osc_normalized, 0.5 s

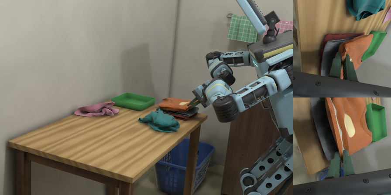R 432 -106 885, 71 -2 -71, 69 -21 69, 7. L 470 19 884, 61 -35 -71, 69 -20 69, 7. Base. Camera 486 2087 1461, 11 -96 -26, -99 -13 8

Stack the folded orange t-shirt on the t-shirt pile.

[-0.009, 0.006, -0.054, -0.009, -0.021, -0.008, 0.90, -0.008, 0.004, -0.053, -0.012, -0.023, -0.004, 0.92, 0.000, 0.000, 0.000]
